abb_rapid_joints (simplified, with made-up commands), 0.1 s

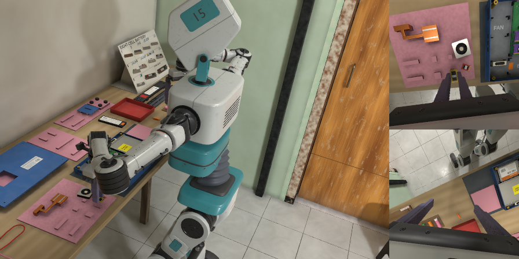R joints 96 88 -86 133 -83 97 -102, 304 -355 175, 0 0 -100, 55 83 0, 128. L joints 74 85 -92 134 -104 78 53, 297 334 50, 1 0 -100, 4 -100 0, 21. Torso joints 367. Base. Camera -409 1313 1094, 29 -81 -51, -91 -40 12
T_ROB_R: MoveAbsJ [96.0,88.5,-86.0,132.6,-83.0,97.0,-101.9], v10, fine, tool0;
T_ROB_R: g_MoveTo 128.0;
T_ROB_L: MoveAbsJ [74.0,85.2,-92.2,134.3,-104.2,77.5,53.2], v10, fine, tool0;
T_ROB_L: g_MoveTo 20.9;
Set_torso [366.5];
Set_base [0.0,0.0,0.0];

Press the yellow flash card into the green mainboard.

T_ROB_R: MoveAbsJ [95.9,88.4,-86.0,132.5,-83.1,97.0,-102.0], v10, fine, tool0;
T_ROB_L: MoveAbsJ [76.2,78.5,-89.3,135.0,-100.9,82.8,59.1], v300, fine, tool0;
T_ROB_L: g_MoveTo 10.3;
Set_base [0.1,-0.1,0.0];
